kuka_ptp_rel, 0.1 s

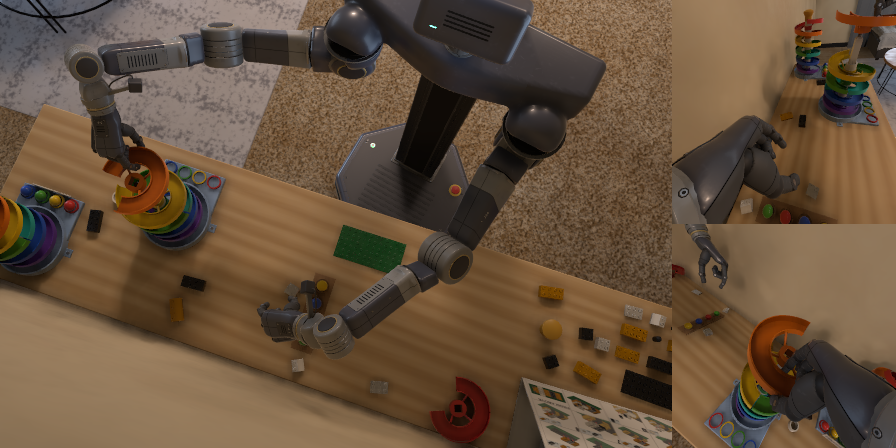R joints 63 87 -43 36 88 -99 -44, 516 -532 1071, -7 23 -97, 92 39 3, 20, tips 15 23 124, 15 70 125, 7 45 62, -11 43 56, -22 42 51. L joints -6 79 -38 26 74 -75 -16, 639 -88 977, -35 -30 -89, -70 72 3, 27, tips 15 -17 125, 15 -76 126, 6 -43 74, -10 -40 66, -22 -39 60. Torso joints 547. Base. Camera 647 75 2250, -18 -11 -98, -50 86 0

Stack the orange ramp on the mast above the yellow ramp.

R: PTP_REL {A1 0.19, A2 -0.67, A3 -0.03, A4 0.49, A5 -0.19, A6 0.27, A7 -0.12}
R: GRIP(4.9)
L: PTP_REL {A1 0.01, A2 -0.01, A3 -0.01, A4 0.05, A5 0.00, A6 -0.01, A7 0.02}
L: GRIP(27.0)
